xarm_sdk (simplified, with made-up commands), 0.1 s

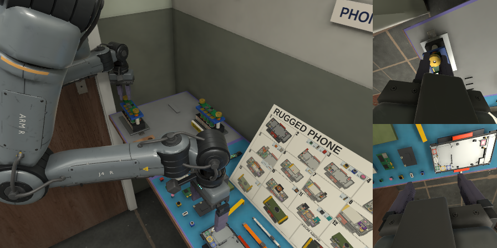R 240 -330 926, 0 0 -100, 0 -100 0, 94. L 264 347 913, 0 0 -100, 86 -52 0, 23. Base. Camera 1 -640 1497, 40 69 -60, 86 -51 -2
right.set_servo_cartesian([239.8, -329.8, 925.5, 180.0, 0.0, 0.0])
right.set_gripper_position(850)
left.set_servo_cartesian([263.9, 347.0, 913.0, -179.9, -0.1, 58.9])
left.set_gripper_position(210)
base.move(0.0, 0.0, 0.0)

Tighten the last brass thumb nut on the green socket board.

right.set_servo_cartesian([240.0, -330.1, 925.4, 180.0, 0.0, 0.0])
left.set_servo_cartesian([264.0, 347.0, 913.1, -179.9, -0.1, 65.4])
left.set_gripper_position(345)
base.move(0.1, -0.2, 0.0)
